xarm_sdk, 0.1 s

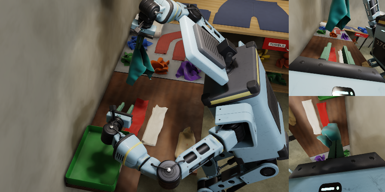R 542 -54 432, 22 0 -97, 97 0 22, 2. L 550 147 219, -14 -99 -10, -99 14 0, 36. Base. Camera 260 1348 1387, 13 -74 -67, -98 -20 3
right.set_servo_cartesian([542.4, -53.7, 432.2, 167.1, 0.3, 90.1])
right.set_gripper_position(14)
left.set_servo_cartesian([550.3, 147.5, 218.6, -178.1, -84.3, -99.8])
left.set_gripper_position(277)
base.move(0.0, 0.0, 0.0)

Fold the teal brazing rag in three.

right.set_servo_cartesian([538.1, -42.8, 434.1, 166.6, -0.1, 90.1])
right.set_gripper_position(0)
left.set_servo_cartesian([550.3, 147.3, 218.7, -178.0, -84.3, -99.8])
